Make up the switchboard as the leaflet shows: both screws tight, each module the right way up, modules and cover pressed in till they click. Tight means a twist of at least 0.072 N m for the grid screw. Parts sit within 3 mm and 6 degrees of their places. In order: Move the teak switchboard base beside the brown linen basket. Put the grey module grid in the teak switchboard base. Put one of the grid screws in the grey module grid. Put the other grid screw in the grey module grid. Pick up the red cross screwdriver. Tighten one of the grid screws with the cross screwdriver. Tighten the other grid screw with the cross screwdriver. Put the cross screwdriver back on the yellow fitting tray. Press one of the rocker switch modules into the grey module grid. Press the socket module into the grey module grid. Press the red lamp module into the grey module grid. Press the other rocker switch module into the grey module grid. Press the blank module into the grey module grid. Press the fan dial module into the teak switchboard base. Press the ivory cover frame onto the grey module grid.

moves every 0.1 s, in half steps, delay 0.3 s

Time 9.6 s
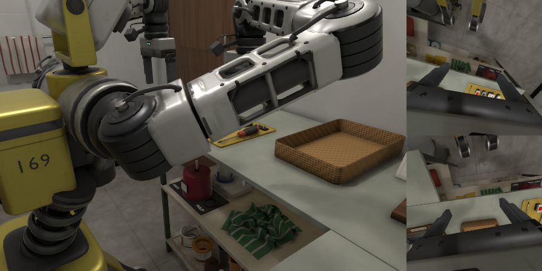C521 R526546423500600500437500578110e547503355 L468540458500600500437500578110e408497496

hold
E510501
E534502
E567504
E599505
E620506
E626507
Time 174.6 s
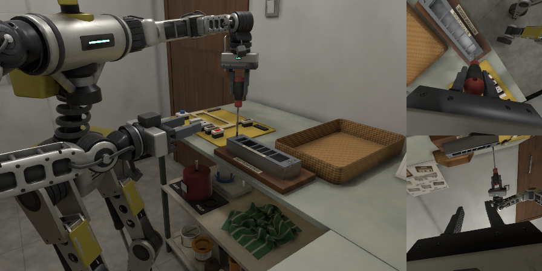C521 R492550407574500567433500574048e396542325 L527553487500600499402500518033e491502550

L499500502500388500500
L500500500500430500500
hold
L498500499500496500500
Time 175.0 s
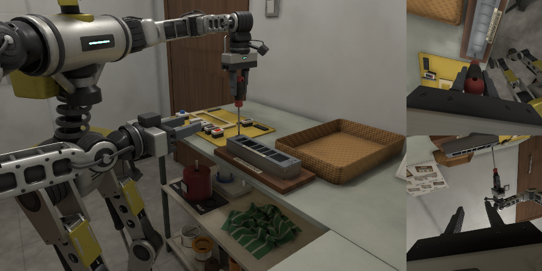C521 R492550407574500567433500574048e396542325 L527553488500600499424500435033e491501550

hold
hold
L502506501500504500500
L502512501500512500500
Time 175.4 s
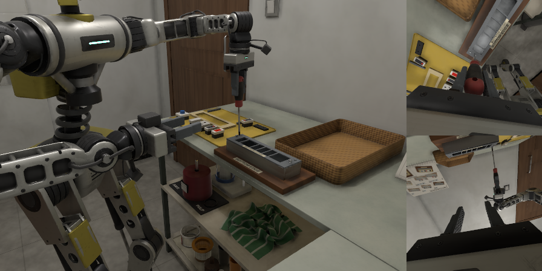C521 R492550407574500567433500574048e396542325 L527553487500600500440500420033e491502550

L500510500500536500500
L500504500500556500500
L500504500500550500500
L500504500500534500500
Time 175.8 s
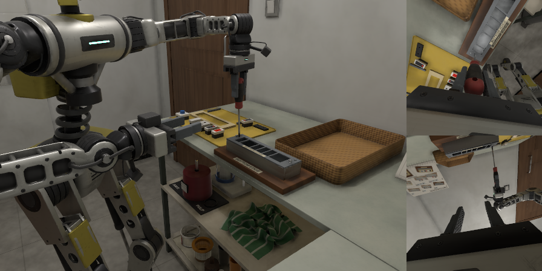C521 R492550407574500567433500574048e396542325 L527555488500600500434500425033e491502550

L500502500499526502500
L500502500499524502500
L501504498500524500500e500494500
L501502498500528500500
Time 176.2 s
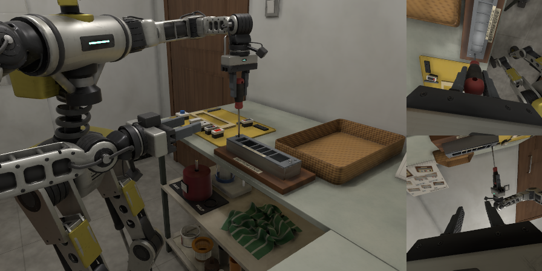C521 R492550407574500567433500574048e396542325 L527555488500600500413500450033e491502550

L501502498500544500500
L500504500499558502500
L498504499499550502500
L498504499499534502500
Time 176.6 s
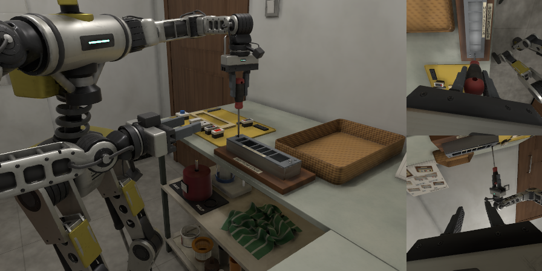C521 R492550407574500567433500574048e396542325 L527555487500600500406500465033e491502550

L498502499500526500500
L498502499499524502500
L500504500499524502500
L499502502499526502500
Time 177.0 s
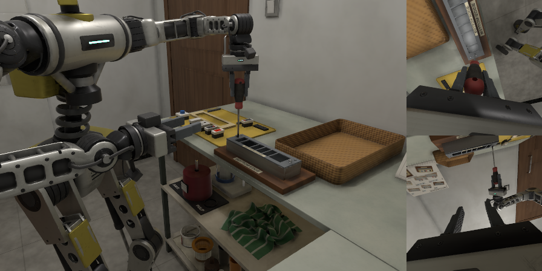C521 R492550407574500567433500574048e396542325 L527555487500600500400500501033e491502550

L500502500500544500500
L498502499502562501500
L498502499502570501500
L497502501502570501500e501494498
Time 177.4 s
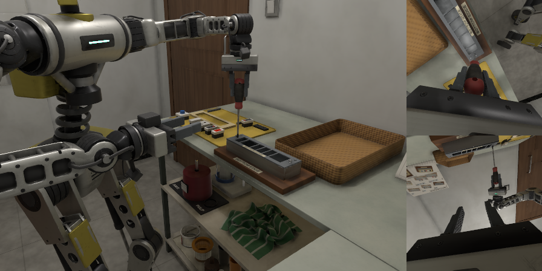C521 R492550407574500567433500574048e396542325 L528555487500600499402501522033e491502550

L497502501501570503500
L497502501501568503500
L499502502502552501500
L499502502503534499500
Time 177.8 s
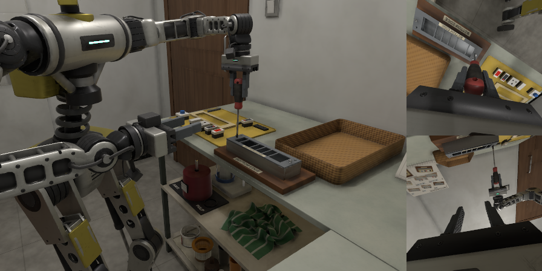C521 R492550407574500567433500574048e396542325 L527555487501600499426502567033e491502550

L501502503503526499500
L501502503502524501500
L501502503502522501500
L502502501503526499500
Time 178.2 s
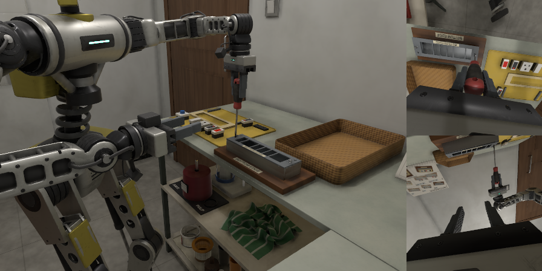C521 R492550407574500567433500574048e396542325 L527555487500600499454501589033e491502550

L500502500503544499500
L499502502503558499500
L501502503503548499500
L501502503503532499500
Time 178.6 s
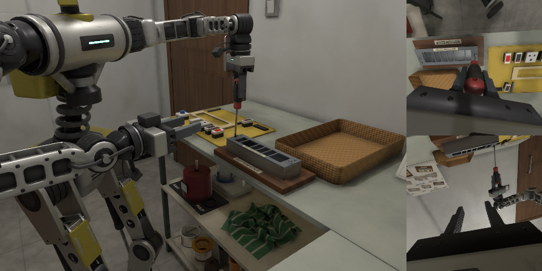C521 R492550407574500567433500574048e396542325 L527555487499600499473501596033e491503550

L501502503503526499500
L501502503501524498500
L502502501501522498500
L502502501503526499500e500490500
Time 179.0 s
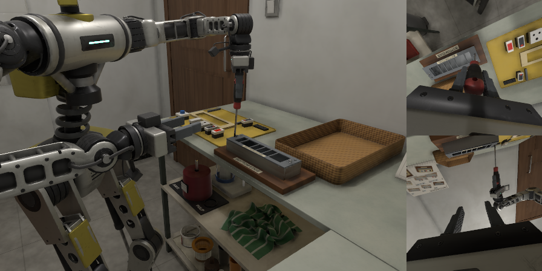C521 R492550407574500567433500574048e396542325 L527555487499600499503501600033e491503550

L502502501503544499500
L502502501501560498500
L502502501501568498500
L501502503501566498500
